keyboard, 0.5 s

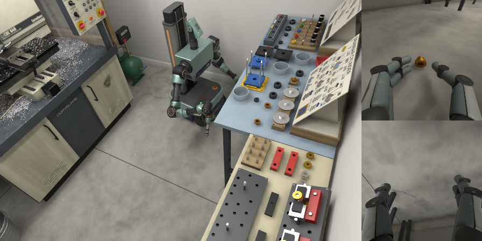R 23 1548 1274, 11 99 -5, 61 -2 79, 126, tips 0 -75 146, 12 74 147, -12 74 147. L 393 1821 1797, 13 43 -89, -99 0 -15, 41, tips 0 30 145, 12 -29 147, -12 -29 147. Base. Camera 1866, -11 74 66, 99 15 0

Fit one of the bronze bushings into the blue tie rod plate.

L> d4 f16 s16 k6 q1 l1
